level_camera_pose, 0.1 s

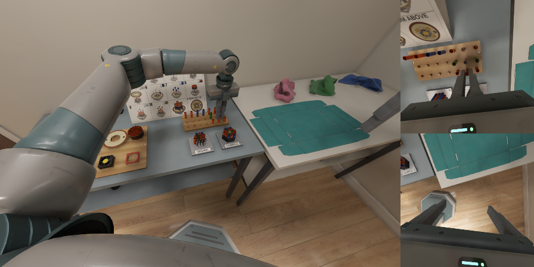R 498 248 226, 0 100 0, 98 0 -19, 128. L 97 456 515, 0 100 0, 97 0 23, 11. Base. Head 11 49. Camera 512, 0 75 66, 100 0 0
R624562306500600500598500481128 L524614379500600500597500523011 B500500500 E500500

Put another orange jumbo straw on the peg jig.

L524614379500600500597500523008
